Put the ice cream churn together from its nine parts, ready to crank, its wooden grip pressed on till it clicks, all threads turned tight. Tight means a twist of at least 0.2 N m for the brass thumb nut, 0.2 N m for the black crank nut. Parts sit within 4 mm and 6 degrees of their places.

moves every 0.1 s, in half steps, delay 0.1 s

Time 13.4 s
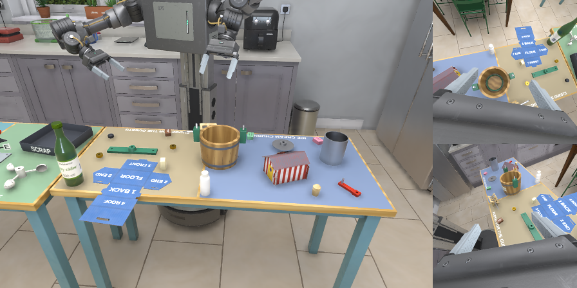C531 R394594552581555479474502404110e314569622 L502581509470580449415502552110e576493551

hold
B500500502
B500500507
B500500515
B500500524
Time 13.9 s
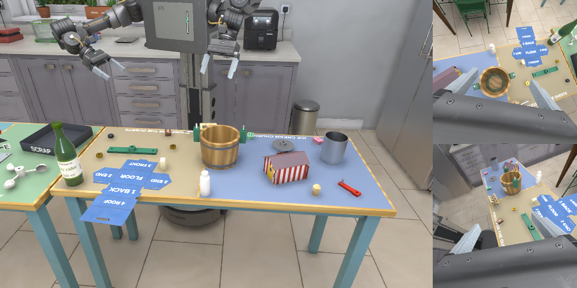C531 R396594550581555481476502403110e315569619 L504581509471581448414502551110e578493553

L504500500 B500500532
B500500538
R504500500 B500500544
B500500550
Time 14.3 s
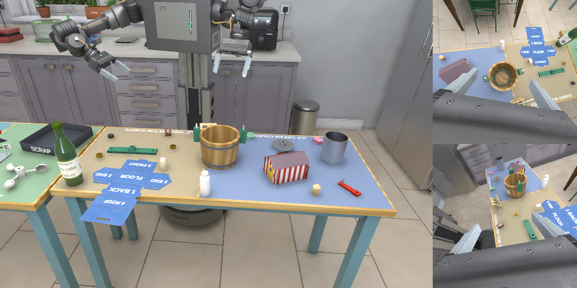C531 R410594542583555492489502401110e319569603 L523581516478581445408502539110e588493567

R502500500 L502500502 B500500557
B500500562
B500500567
R502498501 B500500570
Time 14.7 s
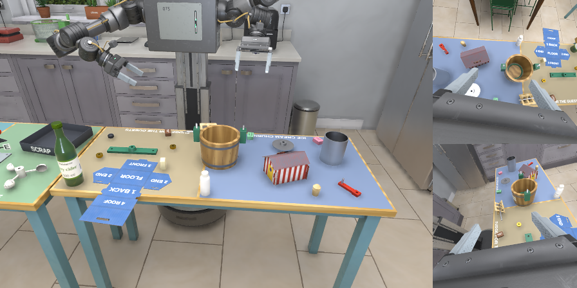C531 R432594534583555508508502400110e331570577 L548581530489581442402502520110e601494592

B500500575
B500500577
B500500580
B500500582
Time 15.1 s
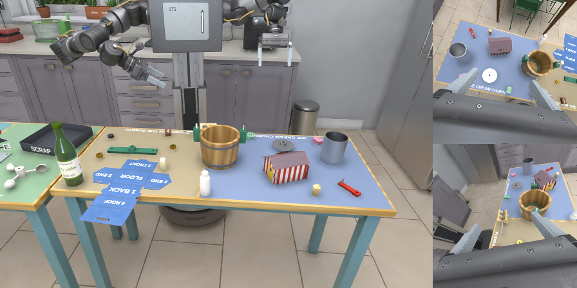C531 R457594530580555525529502404110e352569547 L571581550502581441400502500110e611494626

R502500501 B500500583
B500500583
B500500583
B500500581
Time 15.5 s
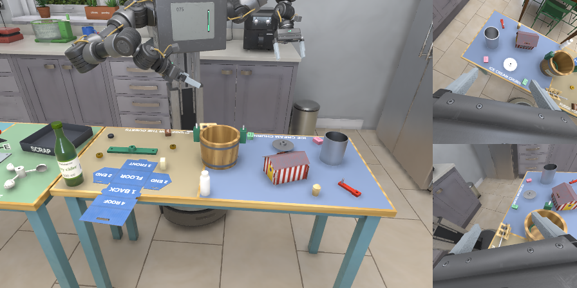C531 R488594532571555544552502414110e381570522 L593581580517581443403502474110e613494663

B500500579
B500500577
B500500574
B500500569
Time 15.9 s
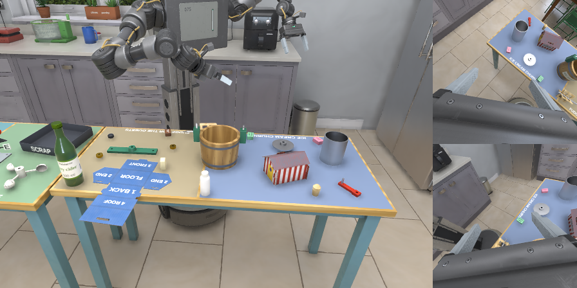C531 R515594541559555560570502429110e413570507 L605581613529581449412502452110e605494698

B500500564
B500500559
B500500554
R497500499 B500500547
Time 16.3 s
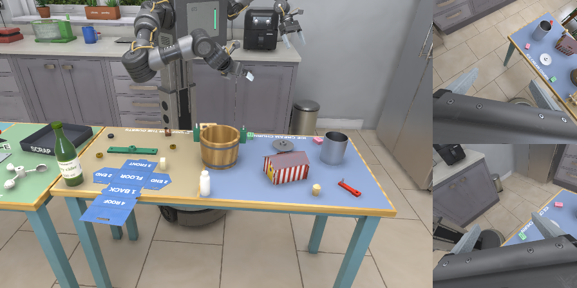C531 R534594552547555569582502443110e441570500 L610581640538580455422502437110e594494723

B500500541
L499500498 B500500535
B500500527
L499498498 B500500519
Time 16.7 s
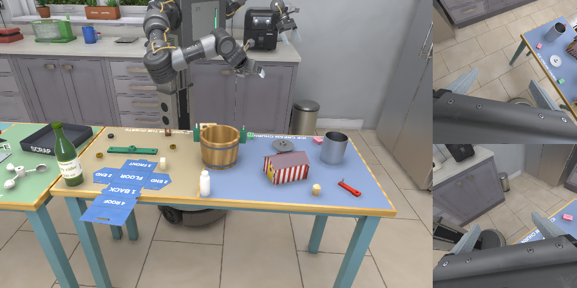C531 R544594561538555574588502453110e457570498 L610581656543580460430502429110e586494737

R497500497 L499498496 B500500512
B501500505
B507500501
B518500500
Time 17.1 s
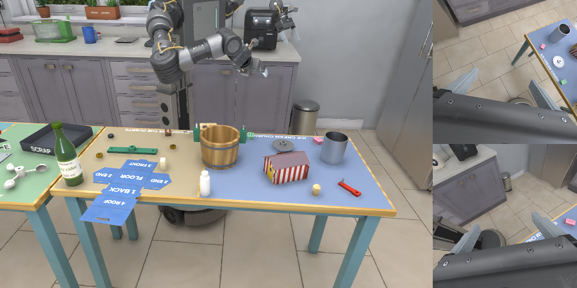C531 R546594562537555575589502454110e461570497 L610581658544580460431502427110e584493739

B531500500
B543500500
B551500501
B558500501
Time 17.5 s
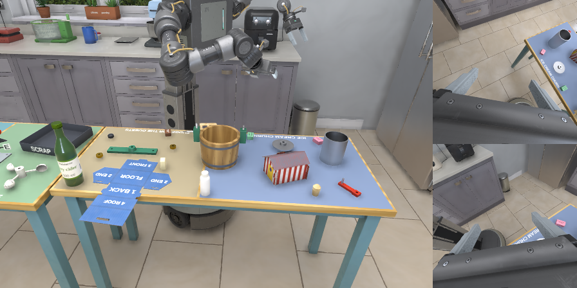C531 R561594552537555575589502454110e475570487 L625581648544580460431502427110e599493729

B562500501
B563500501
B561500501
B555500500
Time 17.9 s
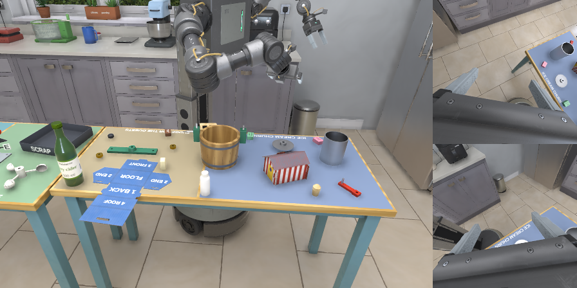C531 R586595534537555575589502455110e498569472 L650581631544581461431502427110e621493714

B548500500
B538500501
B526500501
B514500500
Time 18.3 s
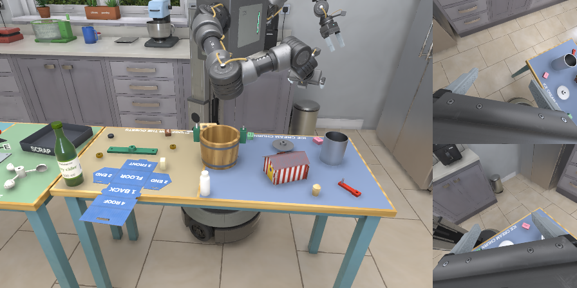C531 R599595526536555575589502455110e513569463 L663582623544581461432502427110e635493704

B504500497
B499500491
B499500482
B500500472
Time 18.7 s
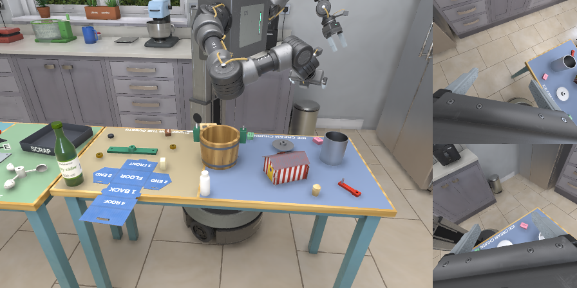C531 R596594525539555574588502453110e510569462 L662581620543580459430502429110e638493701

R501502494 L503502493 B500500463
B500500455
B500500448
L496498499 B500500443
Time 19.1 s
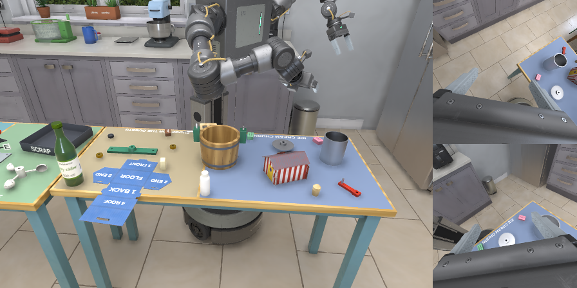C531 R584595514548555568581502441110e489569464 L662581600537581454421502439110e649493684

B500500436
B500500430
R499500498 L501500497 B500500426
B500500423
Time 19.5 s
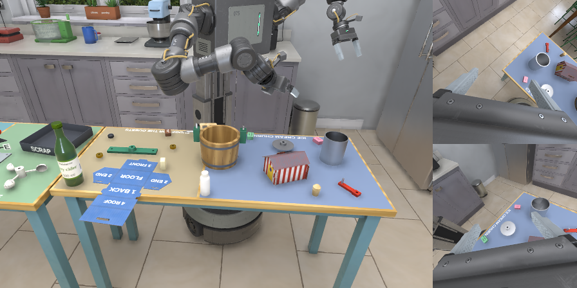C531 R562594503561555557567502426110e459569473 L656581570527581447410502456110e660493654

B500500421
B500500419
L498498501 B500500419
B500500421
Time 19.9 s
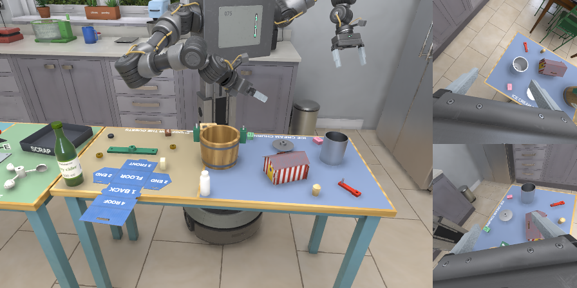C531 R533594495573555540547502412110e426569491 L641581537514581442402502480110e665493618

B500500422
R500500500 B500500425
B500500427
B500500432
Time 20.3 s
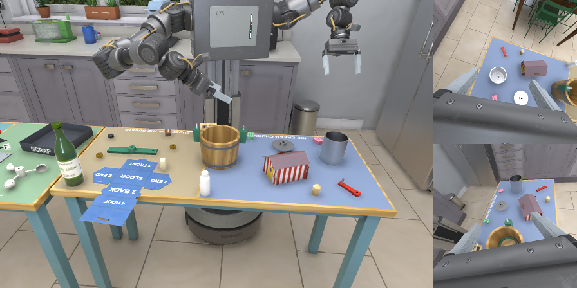C531 R505594494581555522526502403110e400569515 L620581510500581441400502503110e662493584

B500500438
B500500444
B500500452
B500500460
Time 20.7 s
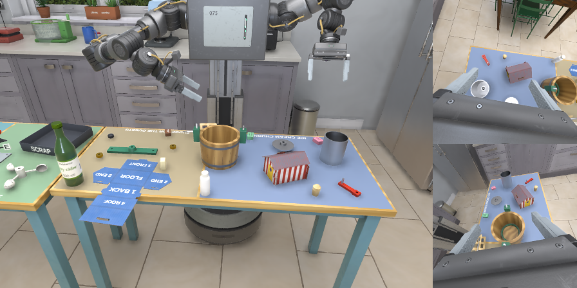C531 R482594499583555507507502400110e385569537 L598581493489581442402502521110e655493559

R502500501 L503500503 B500500469
R504500501 B500500477
B500500485
R504498499 L504500501
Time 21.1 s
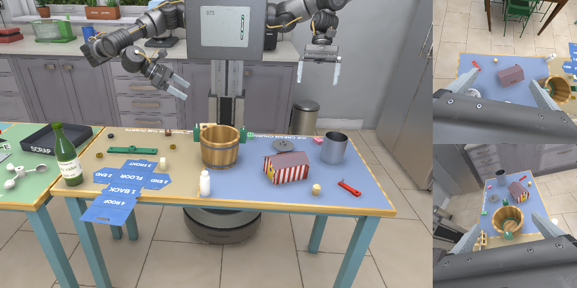C531 R476594501584555502501502400110e380569547 L591581488485581443404502527110e651493549

hold
hold
hold
hold
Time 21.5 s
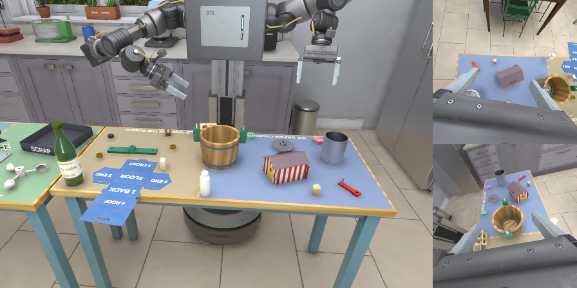C531 R476594501584555502501502400110e380569547 L591581488485581443404502527110e651493549

hold
E498500
E481500
E453501
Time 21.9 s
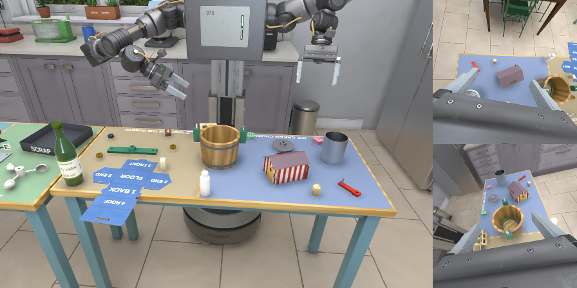C531 R476594501584555502501502400110e380569547 L591581488485581443404502527110e651493549

E425502
E414502
E425502
E453501
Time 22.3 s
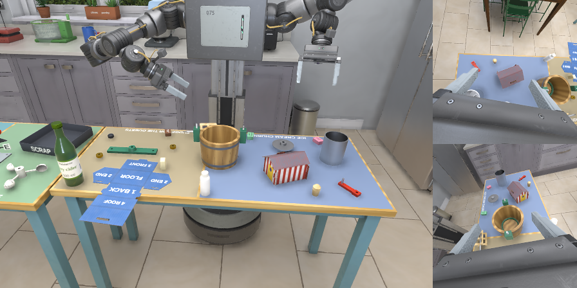C531 R476594501584555502501502400110e380569547 L591581488485581443404502527110e651493549

hold
hold
hold
hold
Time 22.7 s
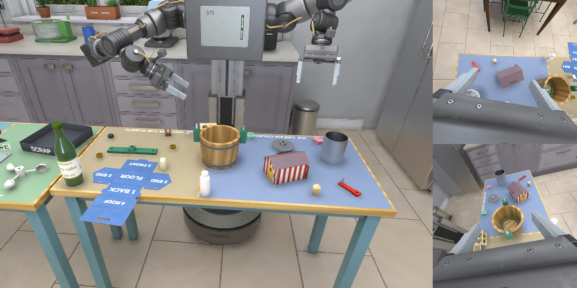C531 R476594501584555502501502400110e380569547 L591581488485581443404502527110e651493549

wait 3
L504500499500498500500
L512500500500496500500
L524498498498492500500e508502515
L536498498496490499500e514502522
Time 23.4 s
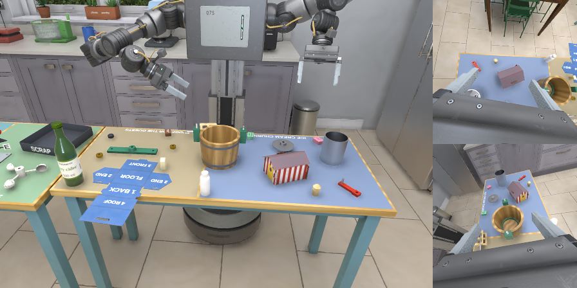C531 R476594501584555502501502400110e380569547 L594581488487580441403502524110e652494550

L548500499496486499500e516504528
L559502501496482501500e520506535
L567504504496478501500e522510539
L574504507496476501500e525514543
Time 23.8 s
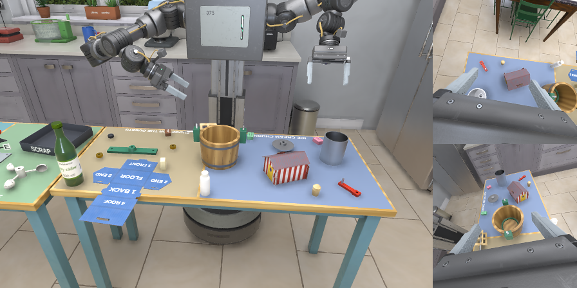C531 R476594501584555502501502400110e380569547 L605581488494579439401502513110e656495557

L578508510494472501500e527518544
L583514513494470503500e528522548
L584522517496470503500e530530548
L581528524497472505500e528536550
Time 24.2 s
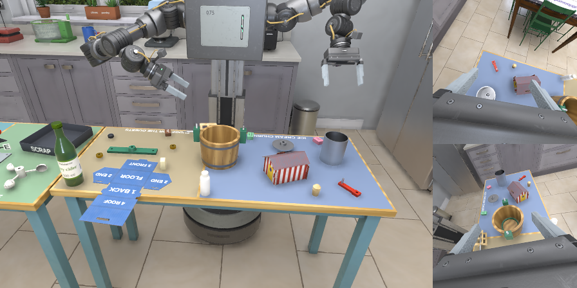C531 R476594501584555502501502400110e380569547 L621584491504577436400501494110e662500567

L575536529499472504500e527542546
L568544532499470506500e529548544
L560552533501472506500e526554534
L550558533501474508500e523560529
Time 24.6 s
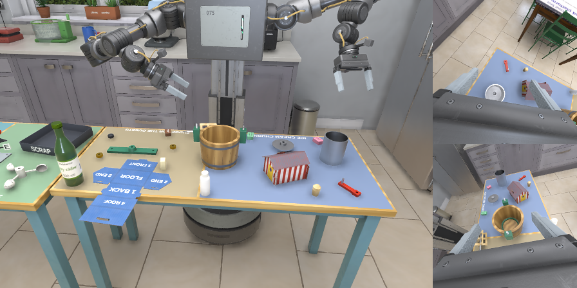C531 R476594501584555502501502400110e380569547 L635593497513576437403496474110e668510576

L537564533503478508500e522566527
L525568532503480508500e519568517
L513572530505484507500e515568508
L502572526507486507500e512570498
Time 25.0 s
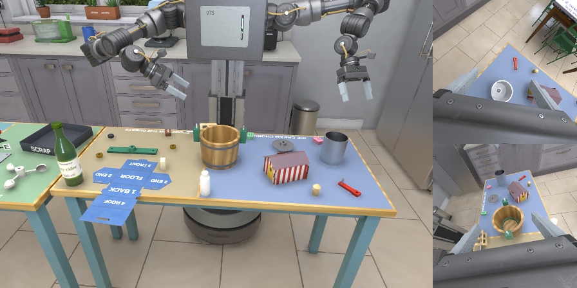C531 R476594501584555502501502400110e380569547 L640606503518579441408491461110e672523581

L491570522507490505500e509570491
L485566519507494503500e506562485
L480564515507496503500e503554479
L478558512506498501500e498550474
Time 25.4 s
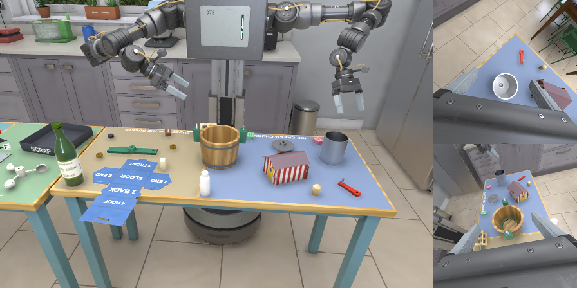C531 R476594501584555502501502400110e380569547 L637621507518582446411490456110e673536578

L475550508506500499500e497546470
L477544506506502499500
L478538503506504497500
L480534503505504495500
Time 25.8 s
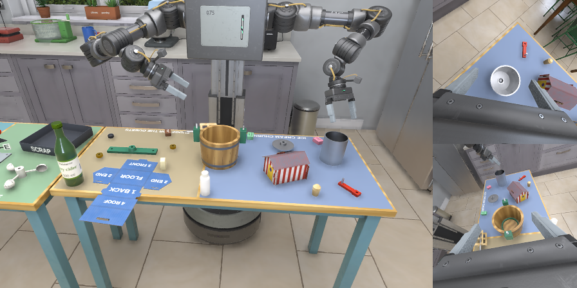C531 R476594501584555502501502400110e380569547 L633630507518584448410493457110e672544572

L482526501503504495500
L486522500503506495500e492514473
L490516500503506493500e495506470
L493510497501504494500
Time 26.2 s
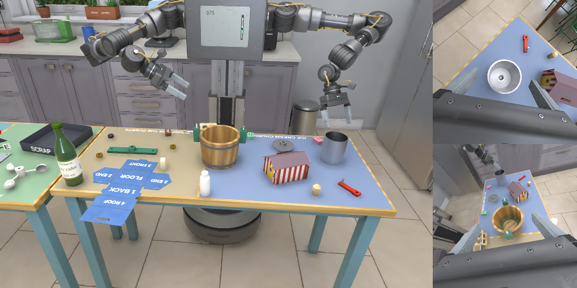C531 R476594501584555502501502400110e380569547 L630634507519584449409497460110e671547566

L494510499501504496500
L496508501
L498504498502502498500
hold
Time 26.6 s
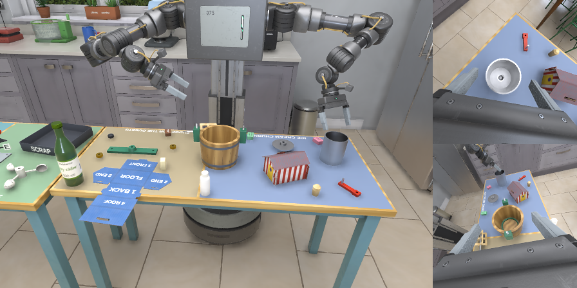C531 R476594501584555502501502400110e380569547 L629635507520584450408499461110e670548563

hold
L500500500
hold
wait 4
L502508498
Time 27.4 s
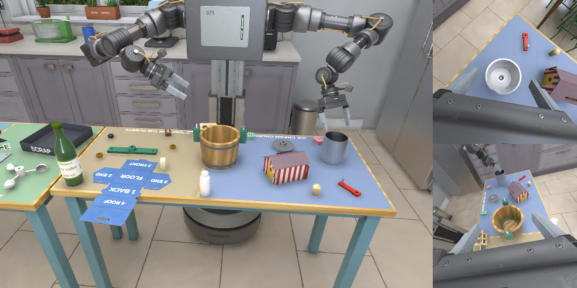C531 R476594501584555502501502400110e380569547 L629635507521584450408500462110e670548563

L501518496
L503534491
L504542489
L506542489
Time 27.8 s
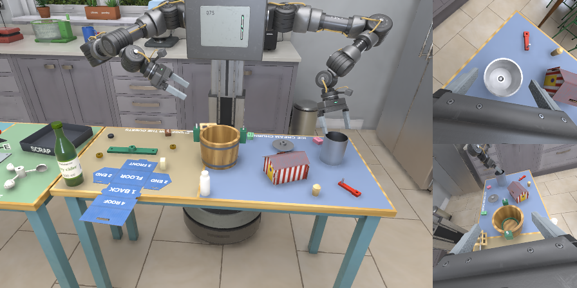C531 R476594501584555502501502400110e380569547 L630642505521584450408500461110e669550562

L505536491e495508491
L503526493
L501516494
hold
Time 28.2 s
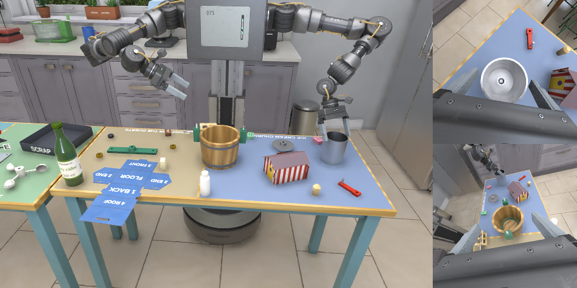C531 R476594501584555502501502400110e380569547 L631647504521584450408500462110e669551560

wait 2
L500500502500500500460
L500500500500500500460
L500500500500500500460
hold
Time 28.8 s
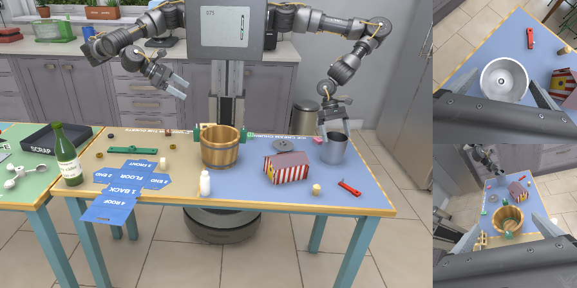C531 R476594501584555502501502400110e380569547 L631647504521584450408500462095e669552560

L500500500500500500460
L500500500500500500490
L500500500500500500490
L500500502500500500490
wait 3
L500500500
hold
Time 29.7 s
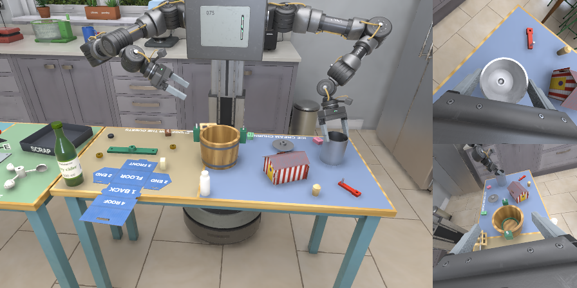C531 R476594501584555502501502400110e380569547 L631647504521584450408500462094e669552560

hold
L497486496500502500500
L495470491500504500500
L488446474500512500500
L480428461500518500500
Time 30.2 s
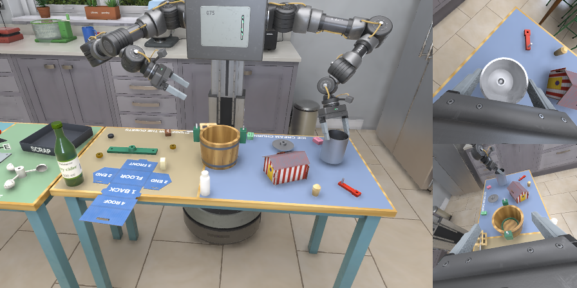C531 R476594501584555502501502400110e380569547 L630642501519584449406500465094e669550560

L471418444498526498500
L462418435498532498500
L449422435500534500500
L440426443500534500500
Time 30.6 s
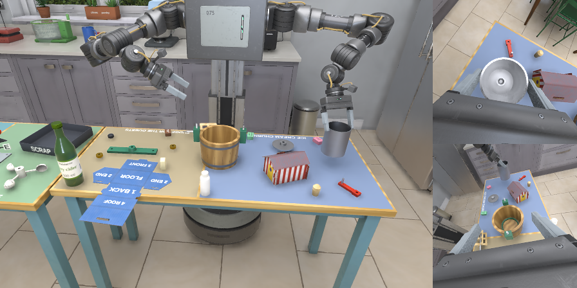C531 R476594501584555502501502400110e380569547 L621624488506584446401500488094e668546557

L426432455500536500500
L414438465498536500500e478478447
L403444475498536500500e472478438
Re500500500 L396448480500534500500e465480431
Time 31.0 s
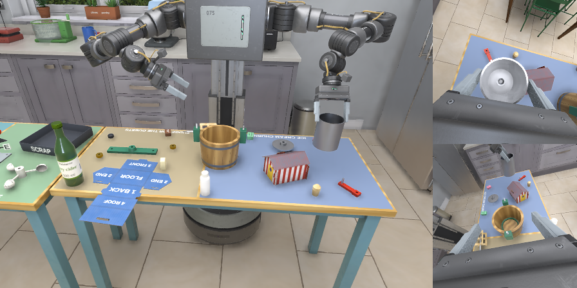C531 R476594501584555502501502400110e380570547 L603612482493584446401500513094e664542546

L393452486500534500500e459480430
L390456493500534500500
L387462502500536500500
L385464504500536500500
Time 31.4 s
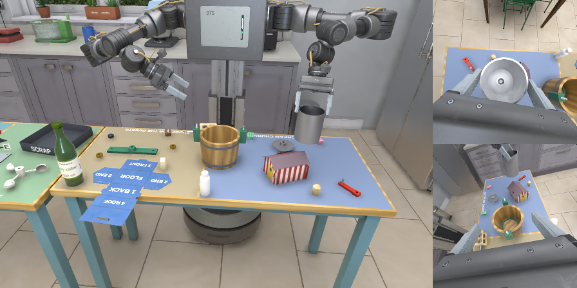C531 R476594501584555502501502400110e380570547 L584605480482584449406500533094e654538531

L384466508500536502500
L387470514500534500500
L387472518498534500500
L386474522498536500500e428474440
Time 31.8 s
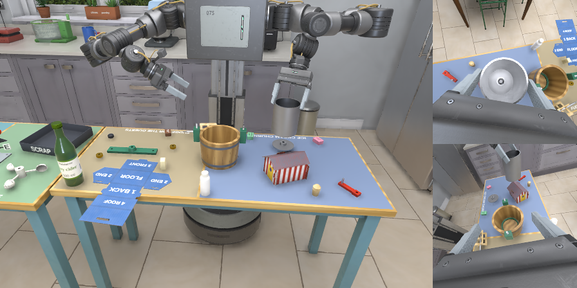C531 R476594501584555502501502400110e380570547 L558598483469584455418501558094e641535518

L387476528500536502500
L388478534500536502500
L391482539500534500500
L394484547500534500500
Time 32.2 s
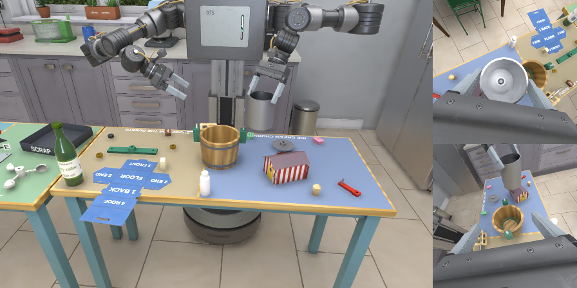C531 R476594501584555502501502400110e380569547 L538595489460584463433500574094e626531507

L399486556500534500500
L409492565500534500500
L423504567500532502500e431500474
L439520562500528502500e438512479
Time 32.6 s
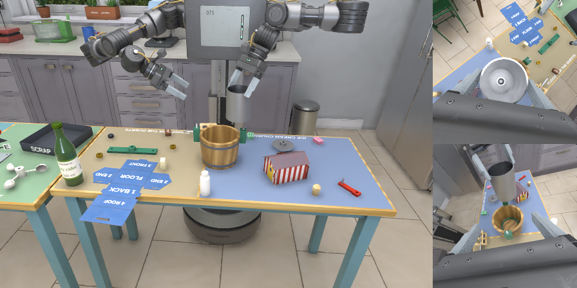C531 R476594501584555502501502400110e380569547 L520594501453584473452500587094e610529500

L457540549500520500500e451532481
L471556535500514500500e463548485
L485568521
L495570509
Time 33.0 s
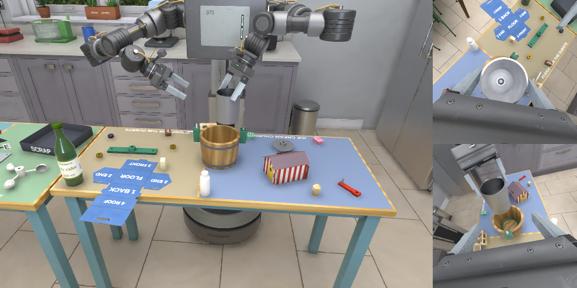C531 R476594501584555502501502400110e380570547 L513604508450584479461500592094e602538497

L500554502
L502536502
L500516500
hold
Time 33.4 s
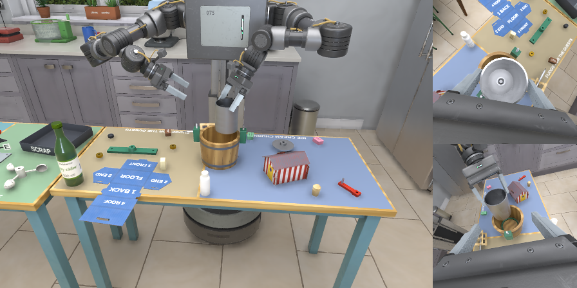C531 R476594501584555502501502400110e380569547 L513613508450584479461500592094e602547497

hold
L502498500500502500500
L502498502
hold
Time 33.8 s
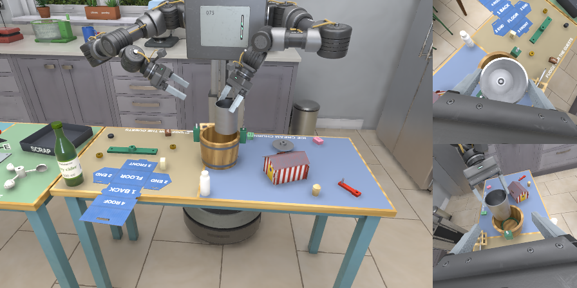C531 R476594501584555502501502400110e380569547 L513613508450584479462500592094e603547497

hold
L500498500
hold
hold
L493498495
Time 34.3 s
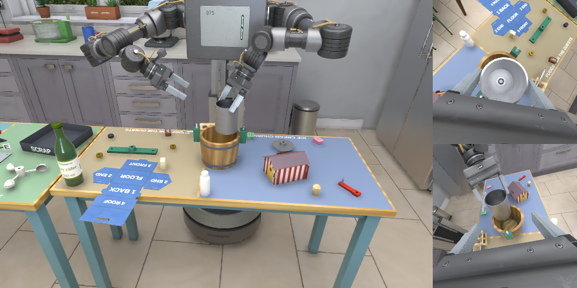C531 R476594501584555502501502400110e380569547 L513613508450584479462500592094e603547497

L486500488
L475502482
L468506477
L473520480
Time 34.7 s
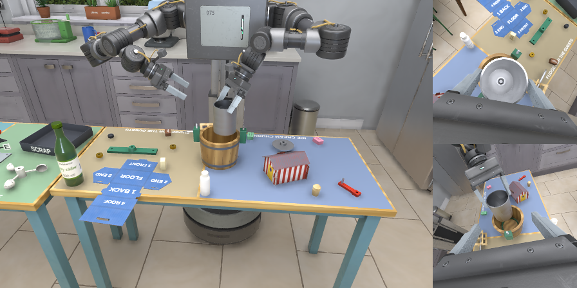C531 R476594501584555502501502400110e380569547 L508613505450584479462500592094e600548497

L482538489
L493558497
L500572500
L502578500
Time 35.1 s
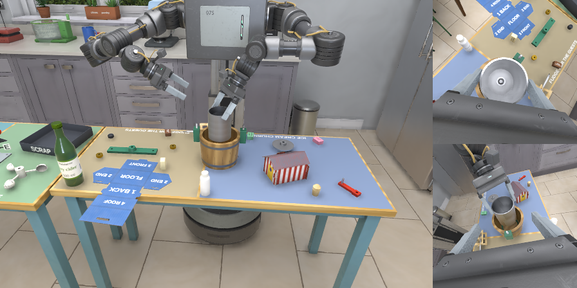C531 R476594501584555502501502400110e380569547 L506622503450584479462500592094e599559498

L502576500e513564518
L500562502e511550517
L500548502e508538513
L500534502e506530511
